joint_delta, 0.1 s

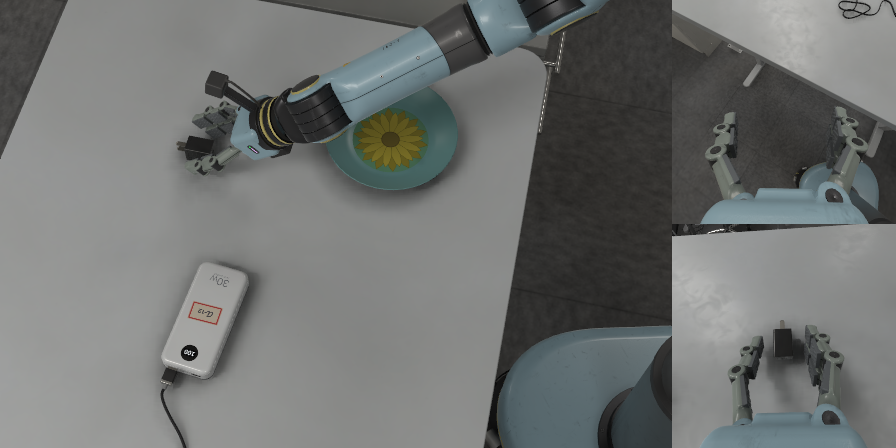R joints 8 26 55 -19 -30 -116, 473 -603 22, 52 -53 -67, -72 -70 0, 54. L joints -6 9 106 18 -58 163, 480 246 144, 65 -16 -74, -28 -96 -4, 104. Torso joints 589. Camera 744 179 1331, -25 -39 -89, -85 53 0

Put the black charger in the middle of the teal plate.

R500500501501499499460
